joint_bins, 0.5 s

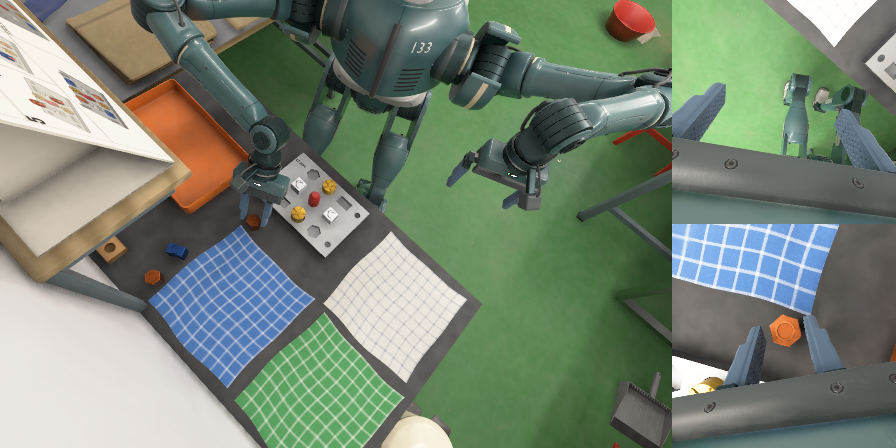R joints 108 40 -116 115 -115 63 81, 509 -150 43, 50 1 -86, 3 -100 0, 39. L joints 150 58 -123 114 -56 97 -131, 356 270 237, 0 0 -100, 0 -100 0, 110. Torso joints 254. Base. Camera 769 12 800, -39 2 -92, -33 93 16

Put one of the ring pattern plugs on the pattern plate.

123 128 126 126 122 124 127 92 128 128 128 128 128 128 128 255 128 128 128 128
